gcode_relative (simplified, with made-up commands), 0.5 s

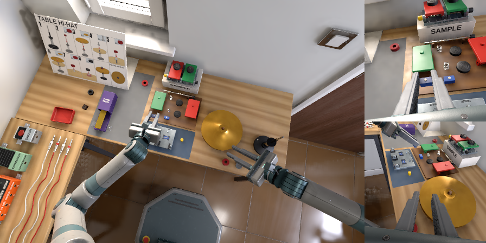R 492 -106 154, 34 72 -60, 90 -43 0, 26. L 587 274 67, 78 3 -62, 3 -100 -1, 25. Base. Camera 313 74 1051, 27 6 -96, 25 -97 1

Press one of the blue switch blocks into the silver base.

T2 G91 G1 X-57.7 Y-8.8 Z-13.7 A2.0 B3.6 C-0.8 S0.0
